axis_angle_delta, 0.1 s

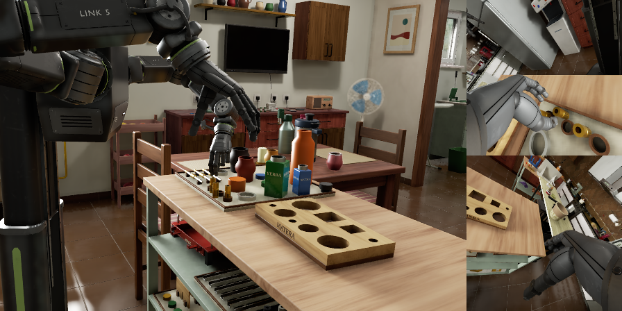R 361 -421 318, 0 0 -100, 98 -18 0, 81, tips 13 -10 103, 18 89 104, 3 90 105, -11 90 102, -24 88 86. L 390 166 99, 0 0 -100, 25 97 0, 39, tips 13 -13 104, 20 -66 105, 5 -65 105, -8 -34 55, -18 -33 50. Base. Camera 307 -1086 426, 11 97 -21, 99 -10 4

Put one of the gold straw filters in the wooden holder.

right position: 0.0 0.0 0.0
left position: 0.0 0.0 -2.5; rotation: 0.05 0.10 -0.99 0.5; gripper: 3.1; thumb: 0.0 -0.5 0.0; index: 0.0 0.5 0.0; middle: 0.0 0.4 0.0; ring: 0.0 0.0 0.0; little: 0.0 -0.1 0.0
